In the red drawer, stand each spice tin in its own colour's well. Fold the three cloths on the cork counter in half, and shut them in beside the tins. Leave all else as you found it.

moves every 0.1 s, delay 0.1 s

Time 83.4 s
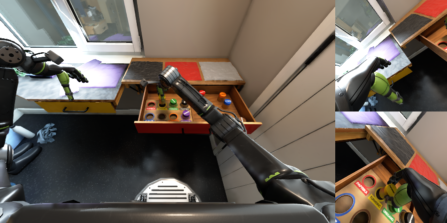C551 R491612371500600500475500597033t515521624i524567625m506570625r490543556l478542551e554590302 L403575344500600499500499400096t515512623i521394624m504394625r487393622l472396602e378576270 E500550

R501502499
hold
hold
R501500499
R501502499
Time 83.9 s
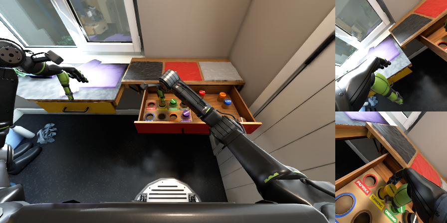C551 R491614370500600500475500597033t515521624i524567625m506570625r490543556l478542551e554591302 L403575344500600499500499400096t515512623i521394624m504394625r487393622l472396602e378576270 E500550

R501503499
R501503499
R501504499
R501506499
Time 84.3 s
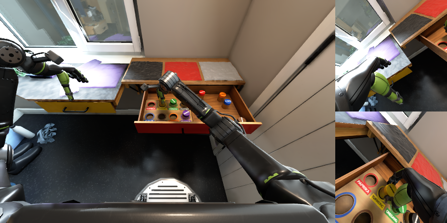C551 R491616370500600500475500597033t515521624i524567625m506570625r490543556l478542551e554592301 L403575344500600499500499400096t515512623i521394624m504394625r487393622l472396602e378576270 E500550

R501507499
R501507500
R501506500
R500506499
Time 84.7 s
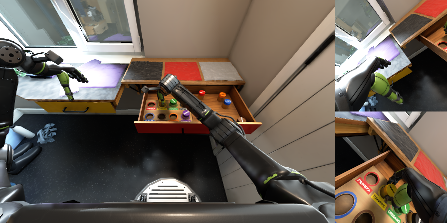C551 R491620371500600500475500597033t515521624i524567625m506570625r490543556l478542551e554593300 L403575344500600499500499400096t515512623i521394624m504394625r487393622l472396602e378576270 E500550

hold
hold
R501499499
hold
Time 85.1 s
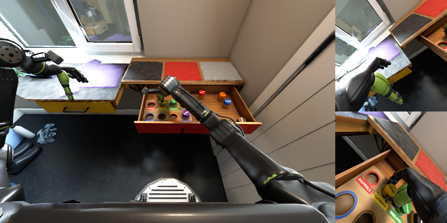C551 R491621371500600500475500597033t515521624i524567625m506570625r490543556l478542551e554594300 L403575344500600499500499400096t515512623i521394624m504394625r487393622l472396602e378576270 E500550

Rt501509499i499497499m500495499
Rt500503500i500499500m500498500
Rt500499500i500501500m500501500
Rt500497500i500503500m500503500
Rt500495500i500505500m500505500
Rt500490500i500514500m500511500r500500503l501498502
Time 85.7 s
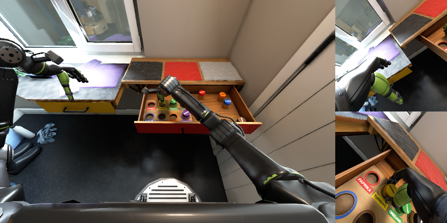C551 R491621370500600500475500597038t515519625i524569625m506573625r490543556l478542551e554594300 L403575344500600499500499400096t515512623i521394624m504394625r487393622l472396602e378576270 E500550

Rt500494500i500511500m500508500r500499504l500499503
Rm500504500r500498507l500498506
Rr500499504
Rr499501503l500500503
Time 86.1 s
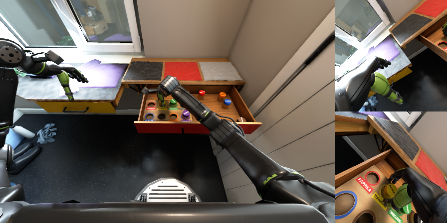C551 R491621370500600500475500597055t514512625i524581625m506581625r490541562l478540556e554594300 L403575344500600499500499400096t515512623i521394624m504394625r487393622l472396602e378576270 E500550

Rr500500502l501500502
Rr500500502
hold
Rr500499501l500500501
hold
R501498499r500499501
R501491499
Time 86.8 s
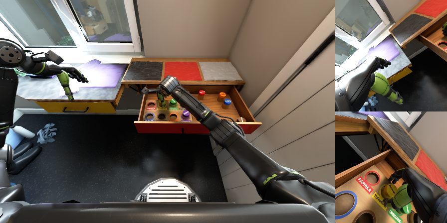C551 R491621370500600500475500597055t514512625i524581625m506581625r490540565l479539559e554594300 L403575344500600499500499400096t515512623i521394624m504394625r487393622l472396602e378576270 E500550

R502483499
R505477499
R512476500
R523482500500503500500
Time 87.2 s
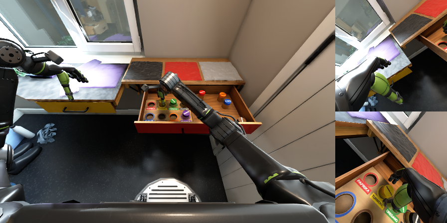C551 R492614370500600500475500597055t514512625i524581625m506581625r490540566l479539559e555591302 L403575344500600499500499400096t515512623i521394624m504394625r487393622l472396602e378576270 E500550

R532489500500505500500
R536496500500508500500e524501497
R536498500500509500500
R537499500500510500500
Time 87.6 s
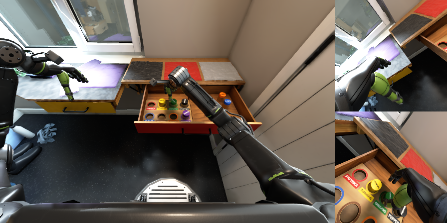C551 R505610371500600501484499599055t514512625i524581625m506581625r490540566l479539559e565592301 L403575344500600499500499400096t515512623i521394624m504394625r487393622l472396602e378576270 E500550

R538500500500510500500
R538500500500510500500
R538499500500510500500
R539499500500510500500
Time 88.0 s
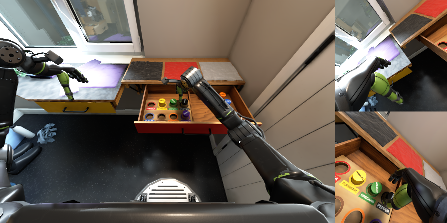C551 R521610371500600501499499600055t514512625i524581625m506581625r490540566l479539559e574593297 L402575344500600499500499400096t515512623i521394624m504394625r487393622l472396602e378576270 E500550

R540499500500510500500
R541499500500510500500
R540500500499510500500
R540499500500510500500
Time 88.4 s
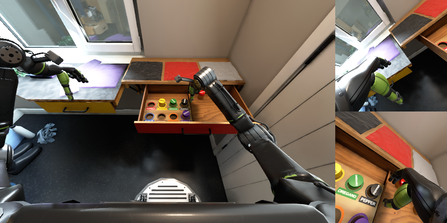C551 R538610371500600501514499599055t514512625i524581625m506581625r490540566l479539559e582594294 L402575344500600499500499400096t515512623i521394624m504394625r487393622l472396602e378576270 E500550

R540499500500510500500
R540499499500510500500e519497491
R540499500500510500500e519495492
R540499500500510500500
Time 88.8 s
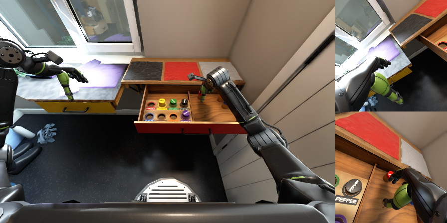C551 R555610371500600501529500596055t514512625i524581625m506581625r490540566l479539559e590593290 L402575344500600499500499400096t515512623i521394624m504394625r487393622l472396602e378577269 E500550

R539500500500510500500
R538500500500510500500
R538500500500510500500
R537499500500510500500
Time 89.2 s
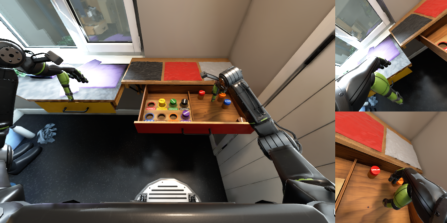C551 R572610371499600501543500590055t514512625i524581625m506581625r490540566l479539559e596592286 L402575344500600499500499400096t515512623i521394624m504394625r487393622l472396602e378576269 E500550

R535499499500510500500
R535503499500508500500
R534508500500506499500
R525515500
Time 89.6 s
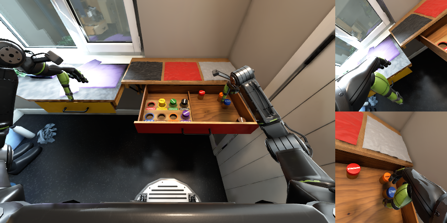C551 R587611371499600500554500584055t514512625i524581625m506581625r490540566l479539559e600591283 L402575344500600499500499400096t515512623i521394624m504394625r487393622l472396602e378576269 E500550

R513521499
R505522499
R501518500
R499510500
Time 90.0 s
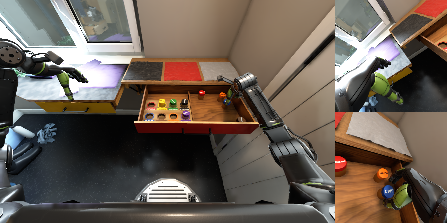C551 R592620371500600500556500583055t514512625i524581625m506581625r490540566l479539560e601594280 L402575344500600499500499400096t515512623i521394624m504394625r487393622l472396602e377576270 E500550

R500503499
R500499499
hold
Rt501505500i499495500m500495500
hold
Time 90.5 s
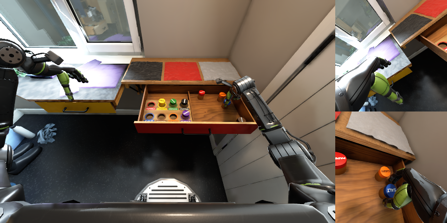C551 R592622371500600500556499583054t514512625i524581625m506581625r490540566l479539560e601595280 L402575344500600499500499400096t515512623i521394624m504394625r487393622l472396602e377576270 E500550

Rt500505500i500495500m500495500
Rt500504500i500495500m500495500
Rt500504500i500495500m500495500
Rt500504500i500495500m500495500
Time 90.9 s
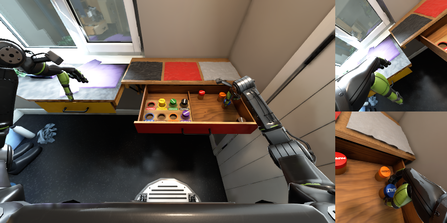C551 R592622371500600500556499583041t515518625i524574625m506574625r490540566l479539560e601595280 L402575344500600499500499400096t515512623i521394624m504394625r487393622l472396602e377576270 E500550

Rt500505500i500495500m500495500
Rt500500499i500495500m500498500
Ri500495500m500500499
Rt500505499i500499499m500497499
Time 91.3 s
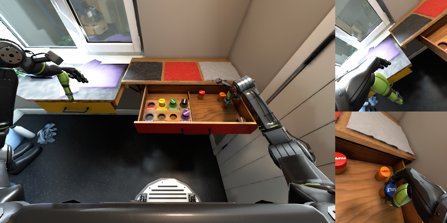C551 R592622371500600500556499583036t515519624i524568626m506571626r490540566l479539560e600595280 L402575344500600499500499400096t515512623i521394624m504394625r487393622l472396602e377576270 E500550

Rt501513498i499497499m500494498r500500498l500500498
Rt501516498i499496499m500493499r500500497
Rt501514498i499495499l501500497
Rm500493498r500500497
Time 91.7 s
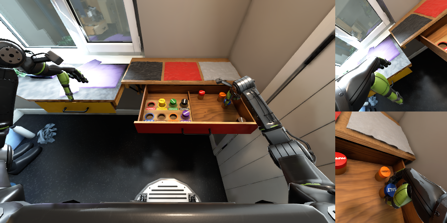C551 R592622371500600500556499583033t515521624i524568625m507570626r490540564l478539558e601595280 L402575344500600499500499400096t515512623i521394624m504394625r487393622l472396602e377576270 E500550

Ri499494498r500500497l501501498
Rm499492497r500500497l500500498
Rt501514497r500500497l500500498
R500498499l500500498
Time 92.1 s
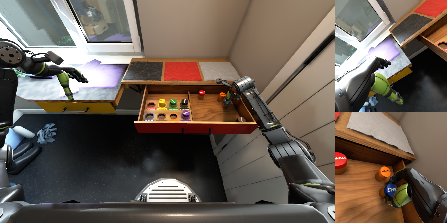C551 R592622371500600500556499583033t515521624i523568625m506570625r490540560l479540555e600595280 L402575344500600499500499400096t515512623i521394624m504394625r487393622l472396602e377576269 E500550

R500491499i500494499r500501497l500501498
R501483500t500515497l500501498
R501474500l500501498e504488506
R500470499t500516497r499501499
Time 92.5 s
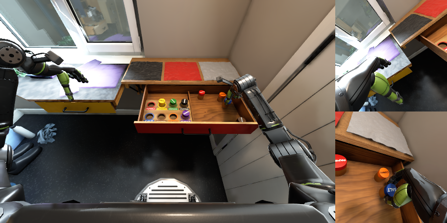C551 R592618372500600500556499583033t515521624i524568625m506570625r491541557l478541552e601592281 L402575344500600499500499400096t515512623i521394624m504394625r487393622l472396602e377576269 E500550

R496467498t501517496i499493498m500491497l500501499
R490470497t501518496r499502499
R481477495500499501500
R473486493500497501500
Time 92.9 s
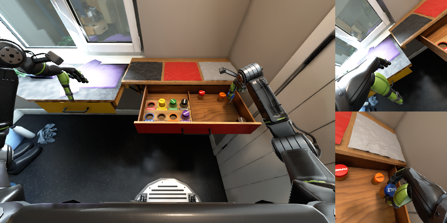C551 R589605371500600501556499583033t515521624i524568625m506570625r490542556l478542551e601588285 L402575344500600499500499400096t515512623i521394624m504394625r487393622l472396602e377577269 E500550

R468493493500495500500
R468497493500494500500
R468498492500493500500
R467499492500493500500
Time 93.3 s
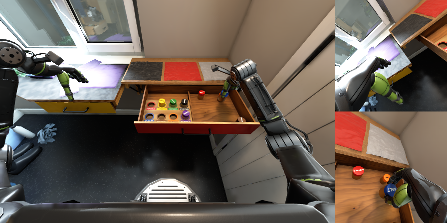C551 R576603368500600501549499587033t515521624i524568625m506570625r490543556l478542551e597590287 L402575344500600499500499400096t515512623i521394624m504394625r487393622l472396602e378577269 E500550

R466499492500493500500
R465499492499493500500
R465499492500493500500
R464498492500493500500e488502507
